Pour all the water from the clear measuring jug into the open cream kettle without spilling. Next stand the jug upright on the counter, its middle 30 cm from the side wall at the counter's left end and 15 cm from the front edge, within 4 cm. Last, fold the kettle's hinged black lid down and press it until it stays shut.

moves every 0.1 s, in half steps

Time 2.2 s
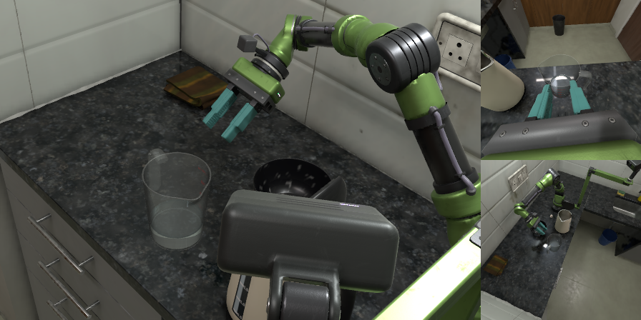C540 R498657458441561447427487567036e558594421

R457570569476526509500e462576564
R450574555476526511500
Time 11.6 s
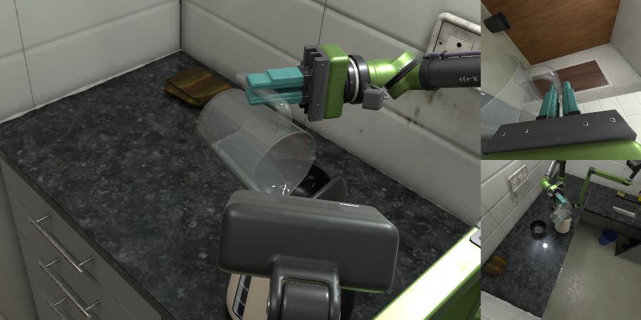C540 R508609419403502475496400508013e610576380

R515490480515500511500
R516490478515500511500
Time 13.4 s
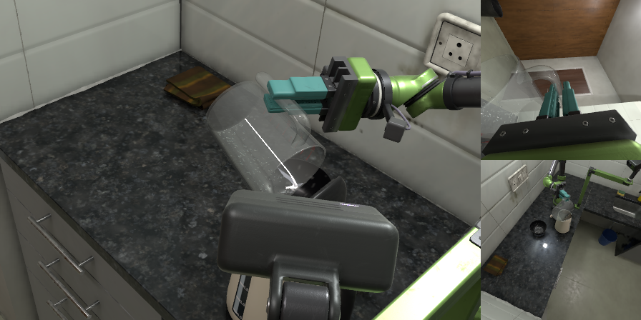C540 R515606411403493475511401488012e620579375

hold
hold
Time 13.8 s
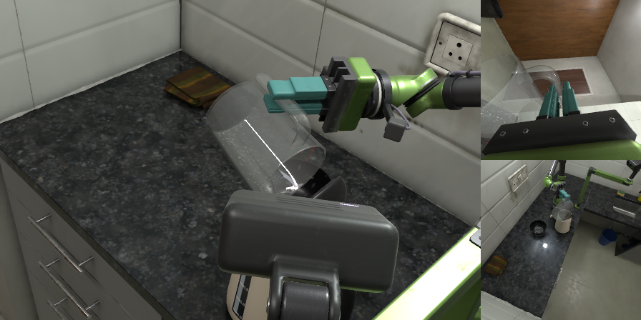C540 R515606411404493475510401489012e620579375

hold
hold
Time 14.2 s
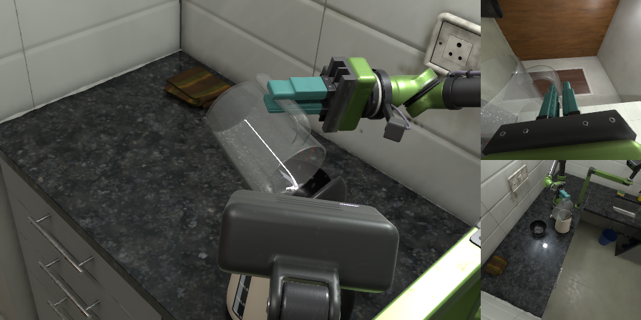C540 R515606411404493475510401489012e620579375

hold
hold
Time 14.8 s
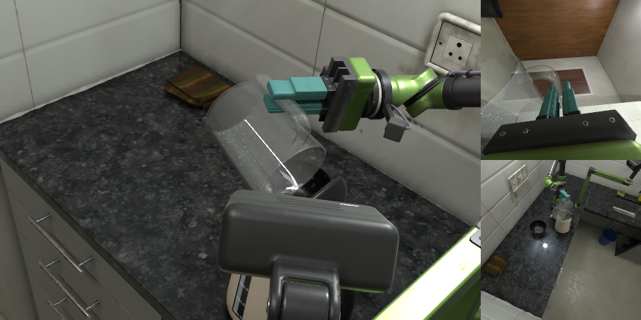C540 R515606411404493475510401489012e620579375

hold
hold
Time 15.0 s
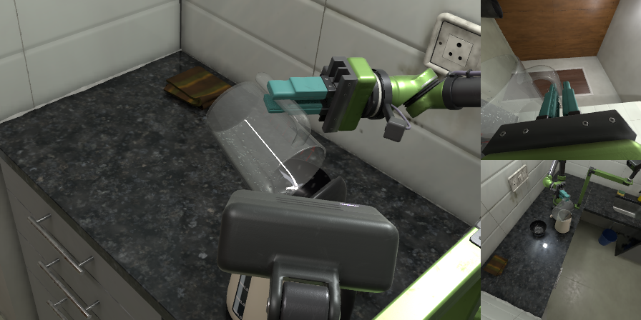C540 R515606411404493475510401489012e620579375

hold
R499498502
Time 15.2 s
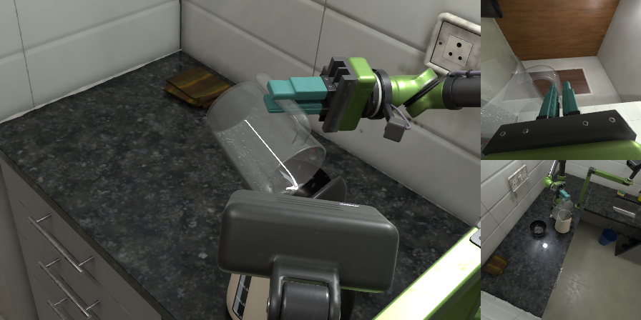C540 R515606411404493475510401489012e620579375

R495498507498500499500
R491498511495502496500
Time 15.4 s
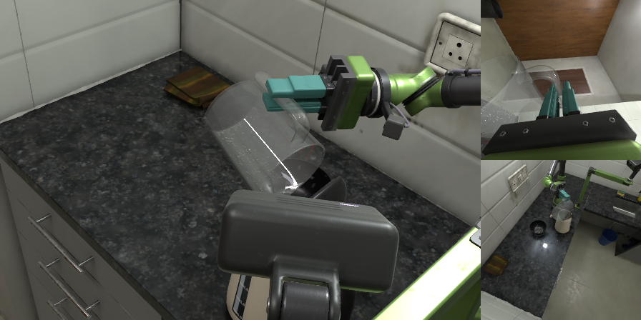C540 R514606412404493475510401489012e619579375

R482500523489504491500
R474500535481506488500
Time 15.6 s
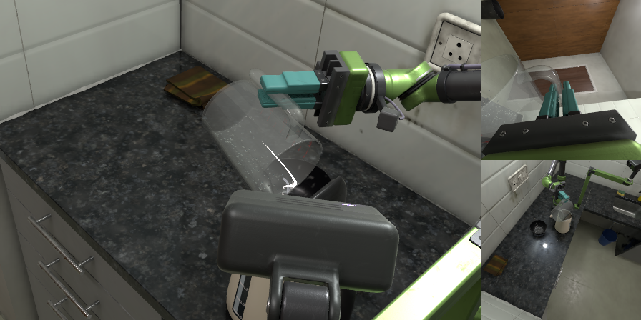C540 R513606414403495476507400493012e618578376

R467500547476508485500
R462500553473510482500
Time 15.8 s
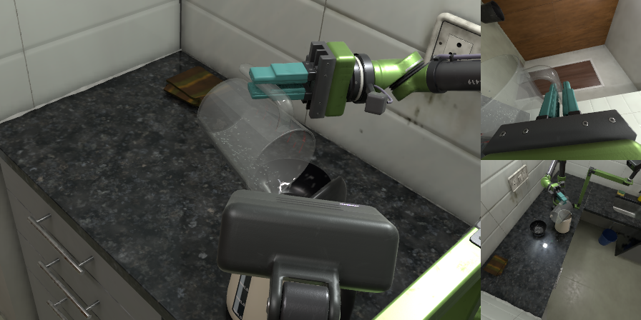C540 R509606419402499479501400501012e614577378

R458502558469510480500
R459504561467510479500
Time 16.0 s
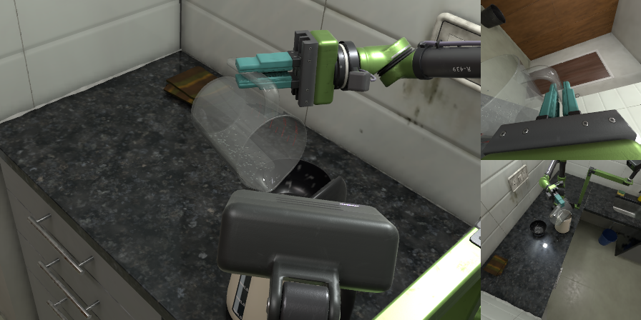C540 R503606426402505483492402516012e608576380

R458508562469510480500
R457512564469512482500
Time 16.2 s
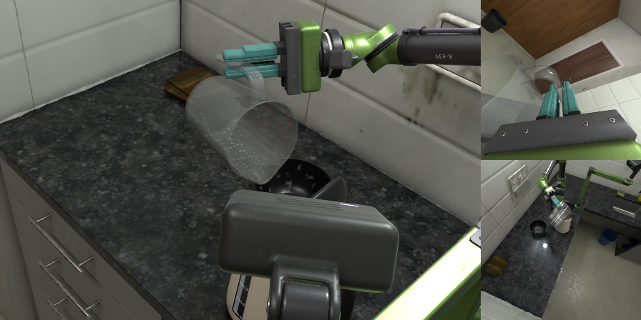C540 R499607433402511485485405527012e603575383

R456520566469512482500
R456526566468514484500
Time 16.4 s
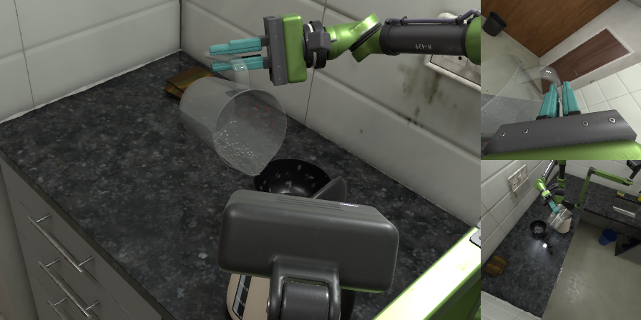C540 R494610440402516488480410539012e596574387

R455532568468514484500
R455536570467516486500
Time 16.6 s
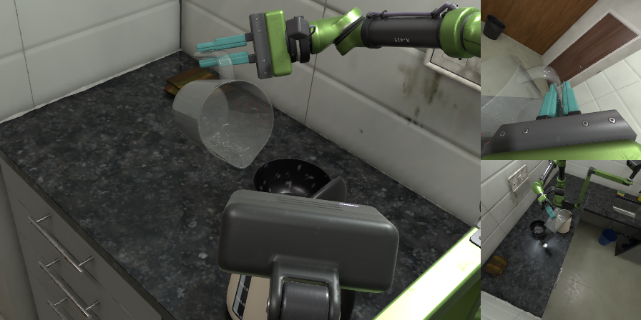C540 R489613447403521491477417550012e589575392

R453542573467516486500
R453546573466518488500
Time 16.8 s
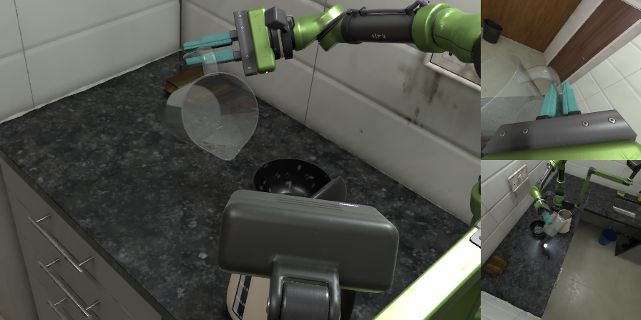C540 R485617453403524493477423559012e582576397

R453550573468518488500
R453554573467520490500
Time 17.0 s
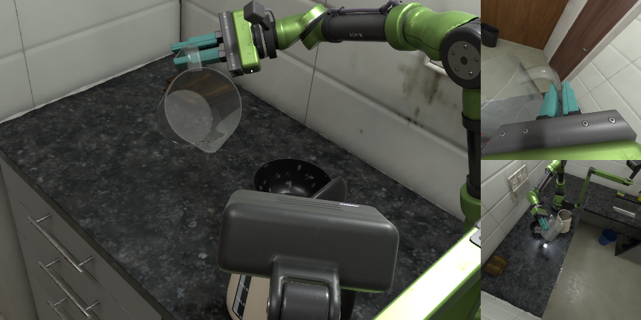C540 R479623463404528497478434571012e575579402

R453560573467520490500e428538545
R454562572466520492500e428544545
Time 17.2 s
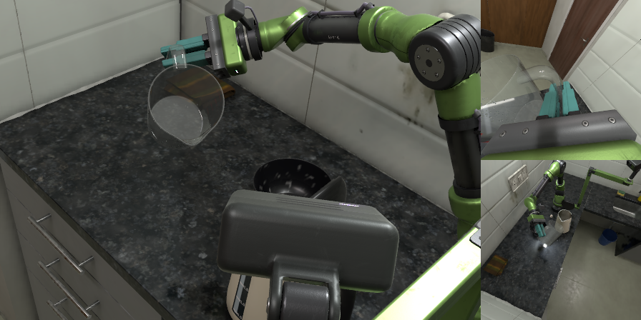C540 R474630470405532500481444580012e567583407

R453566569468520493500
R454568572467520495500
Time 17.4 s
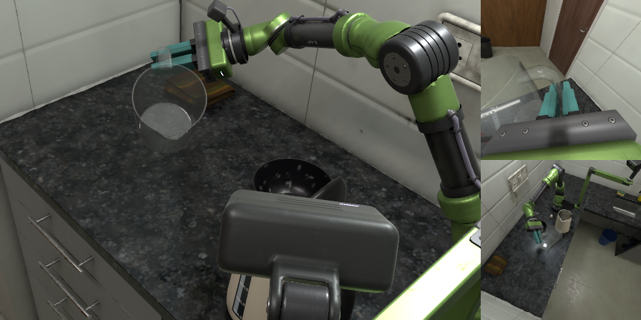C540 R468637478406534502486454588012e560588412

R456570572467522497500
R457570571467522497500
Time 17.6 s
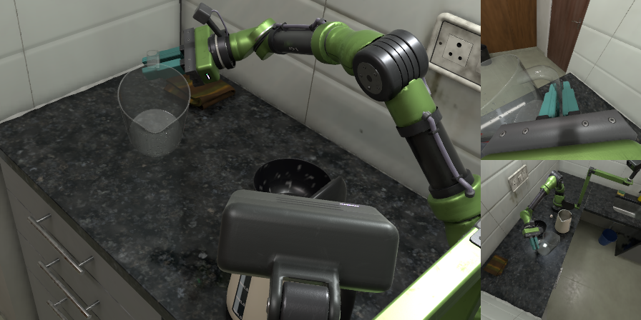C540 R464645485407536505492466594012e554595417

R456572566466522498500
R458574567468522499500
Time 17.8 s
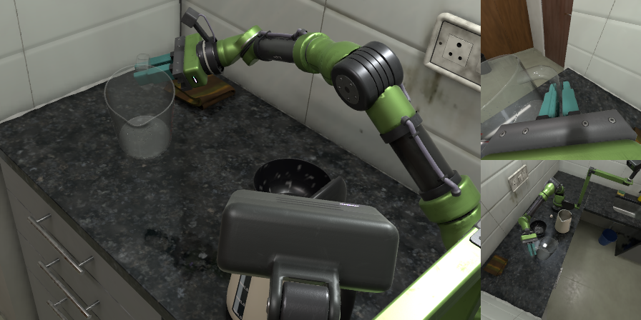C540 R460651491408538507497475597012e549602423

R458578562467520501500
R459582559469520502500
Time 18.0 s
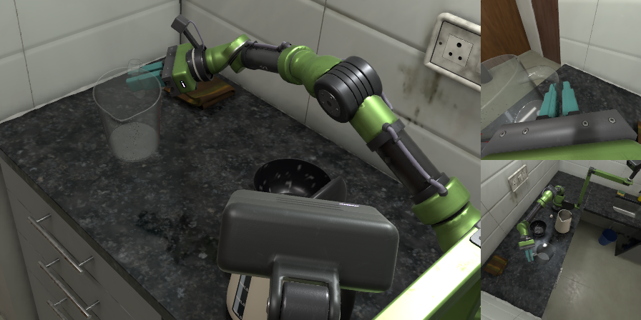C540 R455659497408539509504486599012e545612428

R464590552471518503500
R468590543474516504500
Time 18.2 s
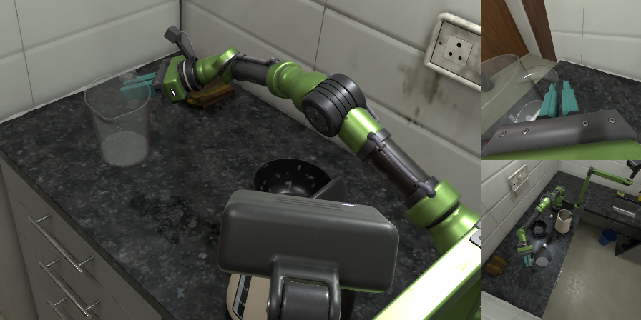C540 R450671504409540511512500599012e542622433

R478584532483512504500
R488570519490508502500
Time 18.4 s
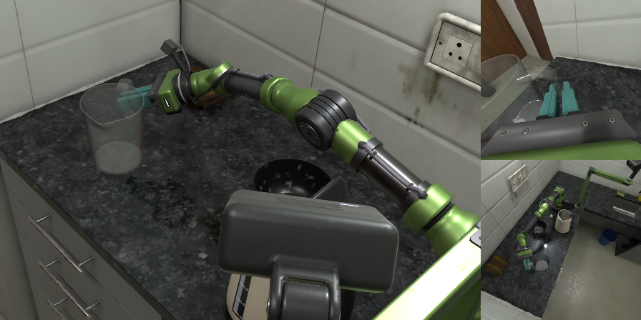C540 R448680507409539513516505599012e541632437

R494556508495504502500
R497540501
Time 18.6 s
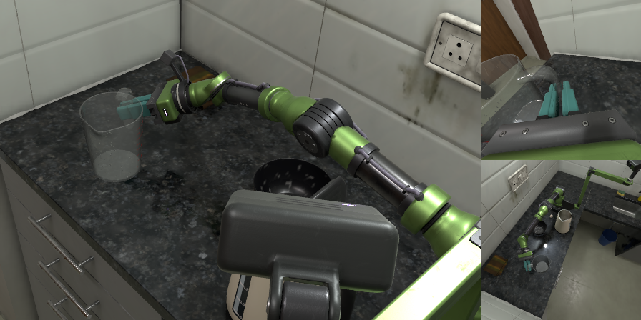C540 R448685508409539513517507598012e541637439

R500528500
R502520501
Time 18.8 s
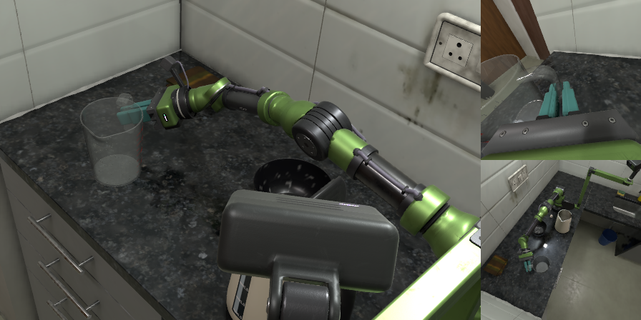C540 R448688508409539513517506598012e541639439

R500510500498500499500
hold
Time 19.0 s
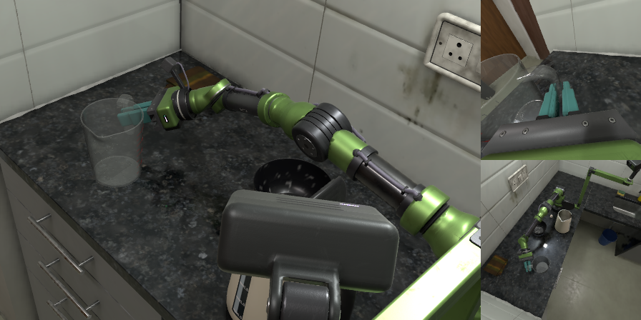C540 R448689508409539513517507598012e541640439

hold
hold
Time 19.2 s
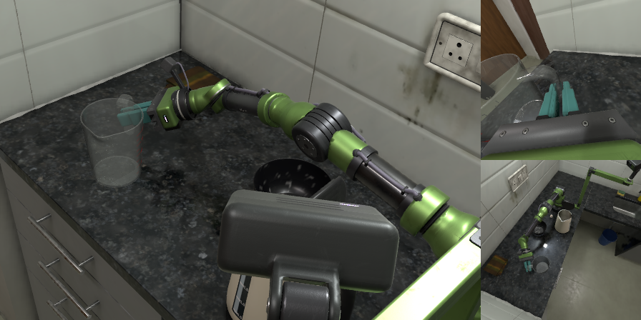C540 R448689508409539513517507598012e541640439

hold
hold
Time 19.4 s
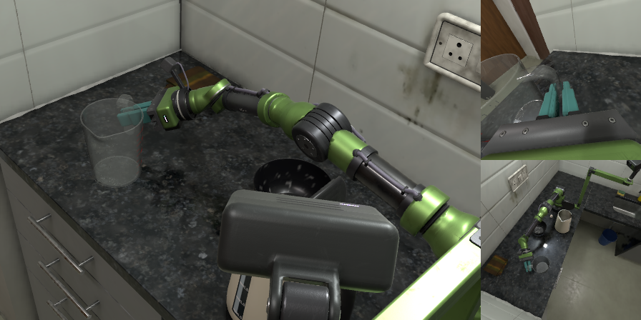C540 R448689508409539513517507598012e541640439

R500502500500500500523
hold
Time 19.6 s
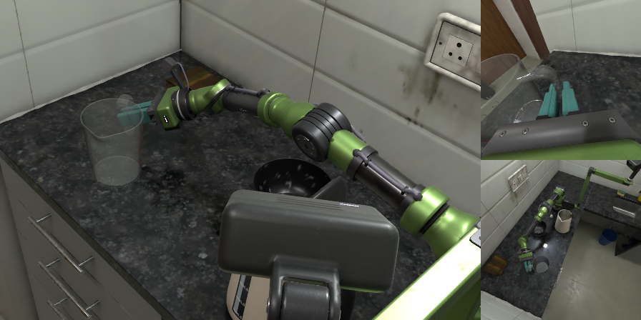C540 R448689508409539513517507598013e541640439

hold
hold
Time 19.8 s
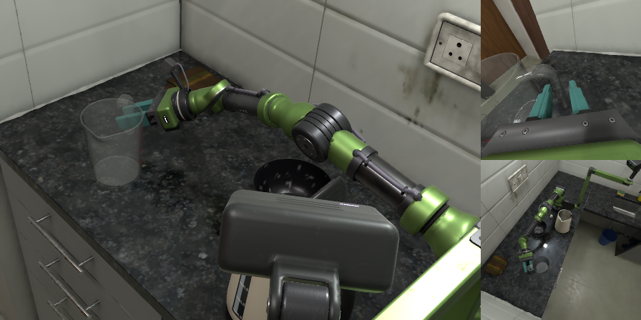C540 R448689508409539513517507598034e541640439

R500500500
hold
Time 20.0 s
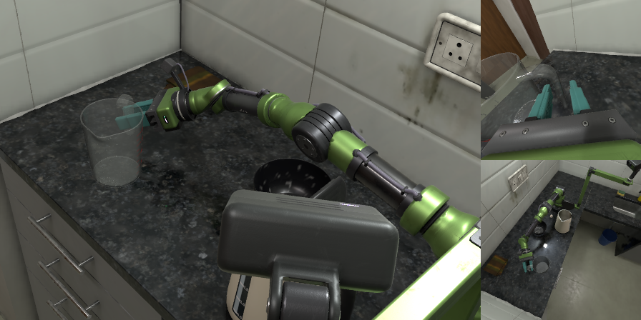C540 R448689508409539513517507598035e541640439

hold
hold
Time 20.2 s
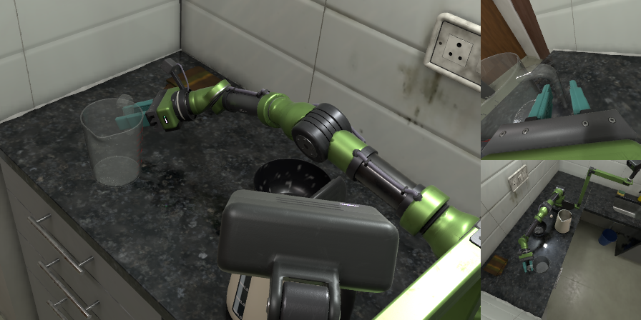C540 R448689508409539513517507598035e541640439

R509494499
R520490498e498472490
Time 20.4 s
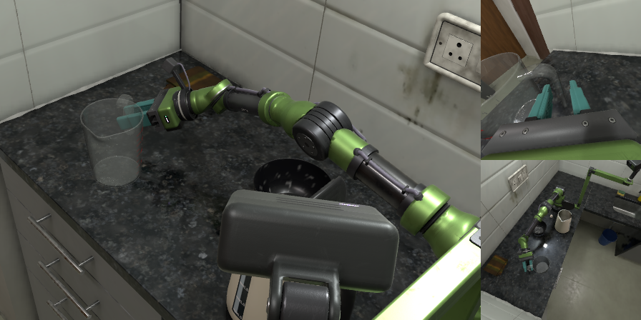C540 R449688508409539513517507598035e541639439

R539482495
R556476491501500498500
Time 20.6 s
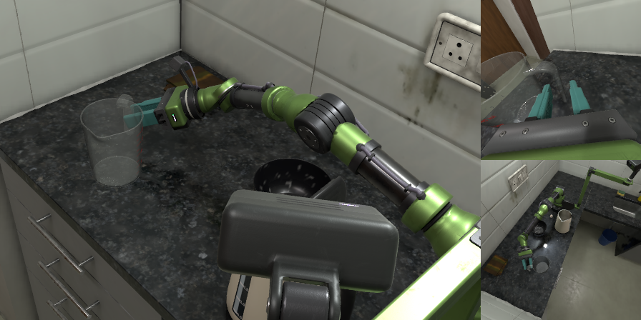C540 R454686507409539513517507598035e541634438

R575466487503498497500
R585460480507496494500
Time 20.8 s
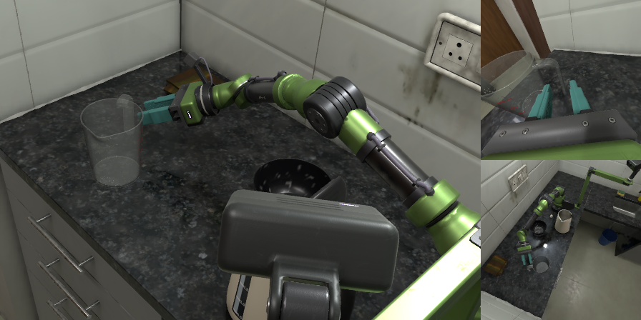C540 R462683505409540514517505598035e543625436

R587454466514492488500
R582448451521488483500
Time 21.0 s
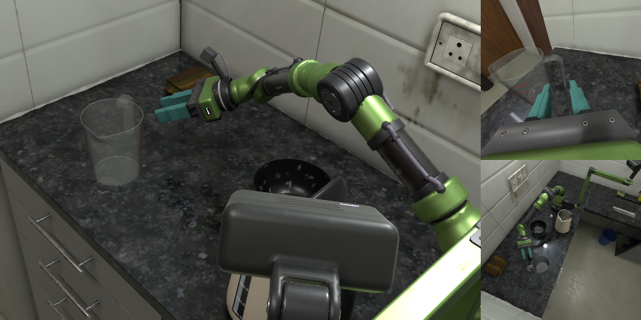C540 R471677501411543513514498599035e547615433

R573444438525484478500
R567442431527482477496
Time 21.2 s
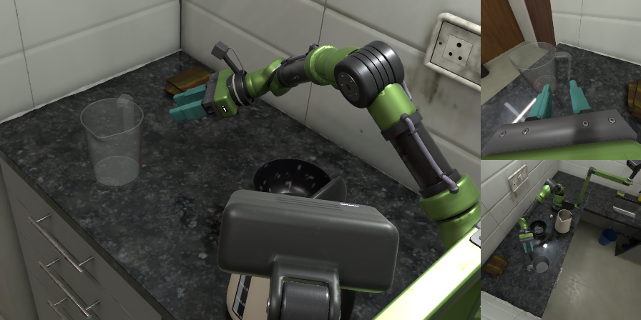C540 R479671494414549513508488599035e550604427

R560440426526480476500
R556440422526480476492
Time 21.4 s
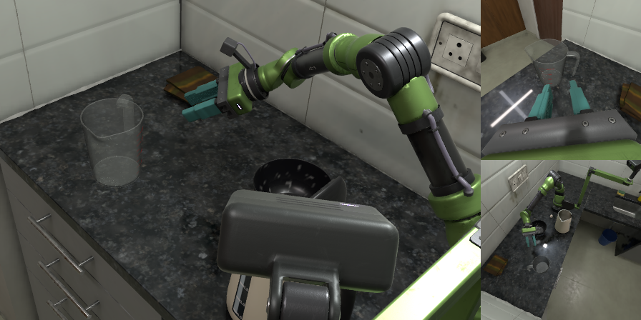C540 R484667489416553512502481598035e555595420

R552442420526478476500
R550442419524478475486
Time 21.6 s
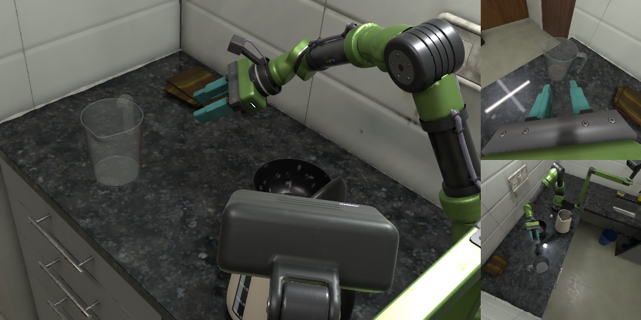C540 R491659478421560511491470595035e561587412

R548442418522478475500
R551442417522476475480
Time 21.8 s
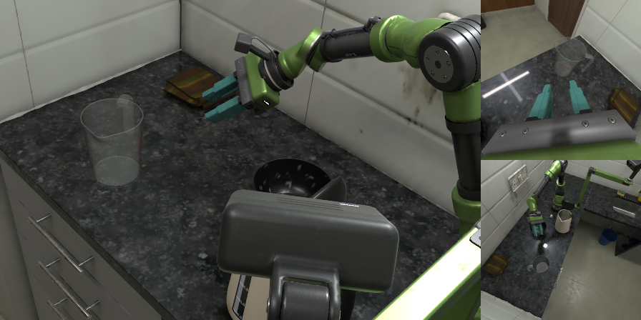C540 R496653469425566511481463591027e569581404

R551444417522474475500
R551444417521474476490
